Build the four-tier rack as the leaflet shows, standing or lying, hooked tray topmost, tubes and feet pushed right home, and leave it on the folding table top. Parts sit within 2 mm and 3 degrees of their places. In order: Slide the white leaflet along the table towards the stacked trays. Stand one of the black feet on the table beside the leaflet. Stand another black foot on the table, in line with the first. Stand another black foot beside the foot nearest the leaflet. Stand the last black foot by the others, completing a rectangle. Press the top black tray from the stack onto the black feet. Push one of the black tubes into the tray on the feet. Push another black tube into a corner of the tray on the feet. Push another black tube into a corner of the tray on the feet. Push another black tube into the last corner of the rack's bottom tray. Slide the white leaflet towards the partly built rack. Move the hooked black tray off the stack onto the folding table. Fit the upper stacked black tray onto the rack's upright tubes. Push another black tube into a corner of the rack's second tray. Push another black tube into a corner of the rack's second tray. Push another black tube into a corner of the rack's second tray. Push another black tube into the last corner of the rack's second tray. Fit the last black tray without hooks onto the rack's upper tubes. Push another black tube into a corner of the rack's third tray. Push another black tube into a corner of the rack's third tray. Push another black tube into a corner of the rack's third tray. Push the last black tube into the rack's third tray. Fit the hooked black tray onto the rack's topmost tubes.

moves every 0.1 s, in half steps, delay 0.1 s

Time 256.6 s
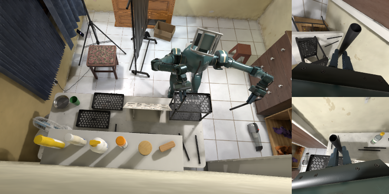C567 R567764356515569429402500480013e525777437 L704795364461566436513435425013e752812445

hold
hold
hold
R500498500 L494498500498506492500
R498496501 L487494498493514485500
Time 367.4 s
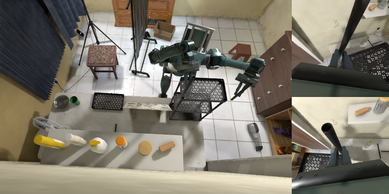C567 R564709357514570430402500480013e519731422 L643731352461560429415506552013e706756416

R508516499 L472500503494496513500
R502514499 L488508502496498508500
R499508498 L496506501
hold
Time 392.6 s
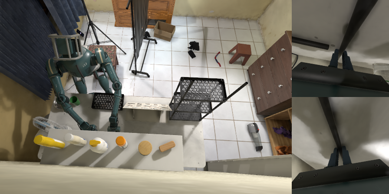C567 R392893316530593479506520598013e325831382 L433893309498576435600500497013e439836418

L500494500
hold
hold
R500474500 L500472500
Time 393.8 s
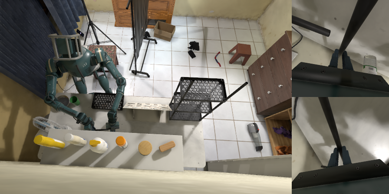C567 R388869325526591468488535593013e307817375 L432870315496576436596521518013e451824423

R480430549482480510500 L495430535500474525500
R480430547483482512500 L494428533502474527500
R481430544483482512500 L494426533502474527500
R483430544483482512500e475450508 L495426535500474525500
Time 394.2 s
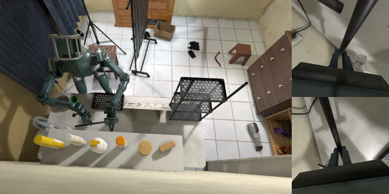C567 R384854336524588460472546584013e298807375 L431854322493576435584539537013e458817429

R480428542482480510500e476448510 L493426538500476525500
R480428542482480510500 L495424537502476527500
R480428540483482512500 L495426537502474527500
R481426538483482512500 L495426537502474527500
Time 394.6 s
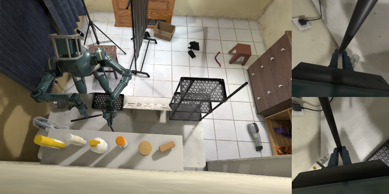C567 R379838346523584451456554572013e292797378 L430838331491575434566554552013e463811435

R481424538481480513500 L493424538500474527500
R481426538481480513500e482454521 L493422538500474525500
R480426536482480510500e480454523 L493424538502474525500e507466521
R481424533482480510500e480458521 L493424538502474527500
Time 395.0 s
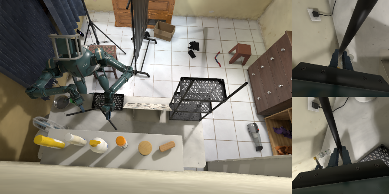C567 R375822355524578443442559556013e289787381 L429821339490573432543565563013e466805439

R481424532481480513500e482462521 L493422538502474527500
R483426531481480513500e482464523 L496424539500474525500
R482426529480480511500 L496424539500474525500
R482424527480482511500 L494424540502474525500
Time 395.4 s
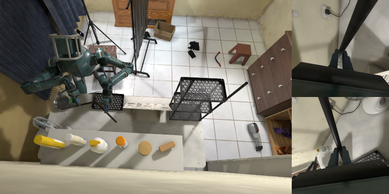C567 R371805362527572436429560537013e284779386 L428804348489572431515570570013e467798444

R481426525482482510500 L493424538502474525500
R485424524482480510500 L493424538500474527500
R484424522480480511500 L495424537500474527500
R483424520480480511500e482474527 L496424539502474525500
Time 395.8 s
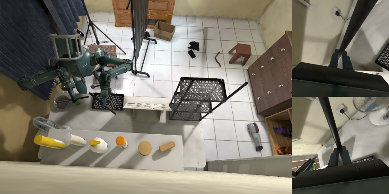C567 R367788368531564430420558517013e280773391 L426787357488570429487569571013e466792447

R483426518481480513500e482474527 L494424540502474525500e488460514
R482424516480480511500 L493426538500474525500e486458515
R484424516480480511500 L495426537500474525500
R485428513482482510500 L495426537502474525500
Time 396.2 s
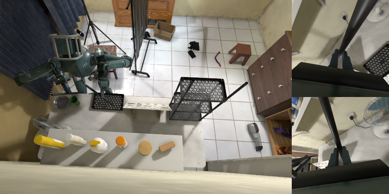C567 R363771372537556426414551496013e276768397 L425770365489568428459564566013e464783449

R487428511482482510500 L495426537502474527500
R486428509480480511500 L495426537500474527500
R485428507480480511500 L495428537500474525500
R485428505480480511500e489486516 L495428537500474525500
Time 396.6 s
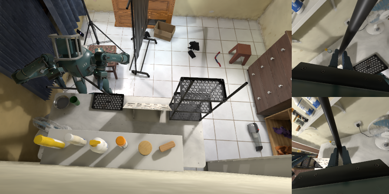C567 R360755375544549424412542477013e274765400 L424753374490567426435552556013e459775451

R487428504480480511500e491486518 L495430535500474525500
R486428502480480511500 L495430537500474525500
R487430500480480511500 L495434535502474525500
R488432496480480511500 L496434533502474525500
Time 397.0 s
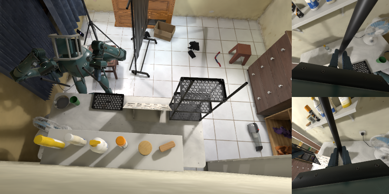C567 R357739376551542425414530458013e272763403 L423738382491565425417537541013e452766454

R488434496480480511500 L495436531500472525500e454456519
R490436495480480509500 L495440531500472525500e452458522
R491438492480480509500 L495444531500474525500
R490446489482482510500 L497452524499476523500
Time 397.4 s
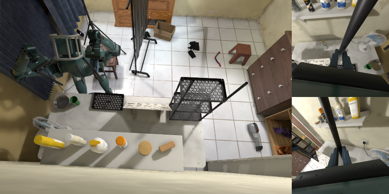C567 R354724375559536428420515442013e274761405 L423724389494565424404518523013e442756458

R492456490484484509500 L499464517501478521500
R498468492487488506500 L499478511501484516500
R498478494490492503500 L500488506499488511500
R499490496 L501494502
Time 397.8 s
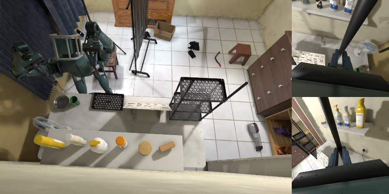C567 R352714373565532431427502432013e276759406 L422715394495564424400502508013e432750460

hold
hold
hold
hold
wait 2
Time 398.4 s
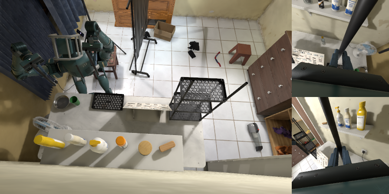C567 R352713373566531432428501430013e276759406 L422714394496564423400500505013e432750460

L502500499
hold
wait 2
B500500495
B500500483
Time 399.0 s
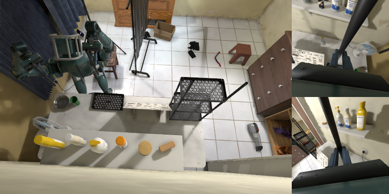C567 R352713373566531432428501431013e276759406 L422714394496564423400500505013e432750460

B500500466
B500500451
B500500440
B500500436
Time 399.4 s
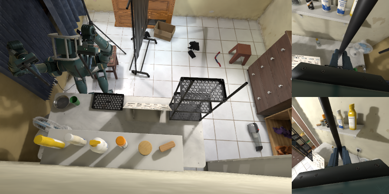C567 R339713373558531424420501439013e270759412 L412715386487564424401500517013e429750452

B500500437
B500500444
B500500456
B500500472
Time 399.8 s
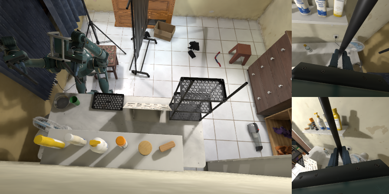C567 R320713376543531415411501455013e258759428 L393714375474564428406500534013e422750437

hold
B500501500
B500502501
B500504500
